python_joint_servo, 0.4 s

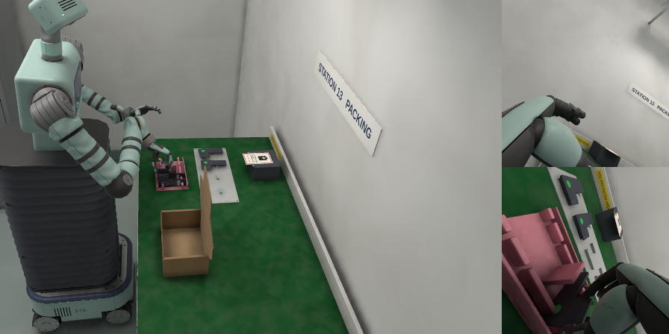R joints 38 23 -63 117 60 -154 122, 379 -94 58, 2 -42 -91, 100 2 1, 24, tips 13 14 105, 12 63 105, 6 38 53. L joints -18 45 -22 102 5 52 70, 332 246 97, 41 -91 4, -82 -38 -42, 81, tips 13 10 103, 18 -89 104, 3 -89 105. Torso joints 283. Base. Camera 336 -1483 1123, 22 77 -59, 97 -20 11
right.servo_j([0.664, 0.401, -1.097, 2.038, 1.053, -2.694, 2.137])
right.gripper.move(0.024)
right.move_thumb(0.013, 0.014, 0.105)
right.move_index(0.012, 0.063, 0.105)
right.move_middle(0.006, 0.038, 0.053)
left.servo_j([-0.312, 0.786, -0.387, 1.772, 0.086, 0.916, 1.220])
left.gripper.move(0.081)
left.move_thumb(0.013, 0.010, 0.103)
left.move_index(0.018, -0.089, 0.104)
left.move_middle(0.003, -0.089, 0.105)
torso.move(0.283)
base.move(0.000, 0.000, 0.000)

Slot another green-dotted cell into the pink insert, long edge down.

right.servo_j([0.664, 0.401, -1.098, 2.034, 1.053, -2.688, 2.134])
right.gripper.move(0.025)
right.move_thumb(0.013, 0.012, 0.105)
right.move_index(0.012, 0.064, 0.105)
